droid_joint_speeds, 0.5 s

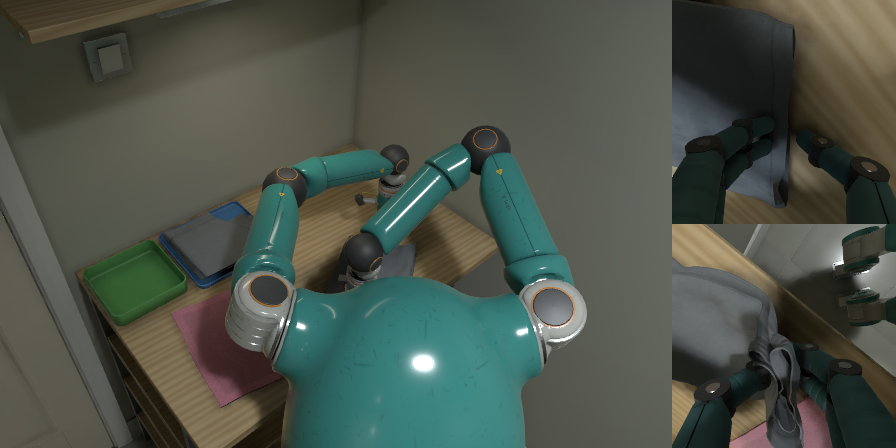R joints 139 23 -94 127 91 -71 -38, 279 53 859, 20 -4 -98, -97 16 -21, 0, tips 0 -10 145, 12 4 147, -12 5 147. L joints 113 26 -82 63 -81 88 52, 544 -22 820, -14 2 -99, 98 -15 -14, 20, tips 0 20 145, 12 -17 147, -12 -18 146. Torso joints 394. Base. Camera -494 146 1820, 74 -3 -67, 0 -100 4

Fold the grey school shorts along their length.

[0.00, 0.00, 0.00, 0.00, 0.00, 0.00, 0.00, 1.00, 0.000, 0.000, 0.000, 0.000, 0.000, 0.000, 0.000, 0.000, 0.000, -0.01, 0.04, 0.00, 0.10, 0.00, -0.01, 0.06, 0.96, 0.000, -0.012, 0.000, 0.000, 0.014, -0.001, 0.000, 0.015, 0.000, 0.000, 0.000, 0.000, 0.000]
